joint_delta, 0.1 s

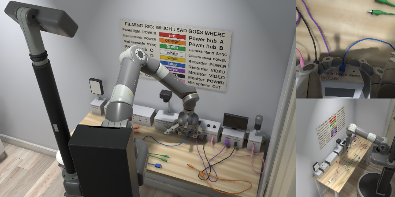R joints -4 66 -42 100 -102 -51 38, 535 -253 60, -1 3 -100, 15 99 2, 17, tips 0 -22 158, 30 125 157, 0 18 160, -30 123 158. Torso joints 857. Base. Camera -810 -318 1312, 79 17 -59, 16 -99 -6

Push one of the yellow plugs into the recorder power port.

R455456500570501525445499t500502500i500500500m500501500r500502499 B500500500
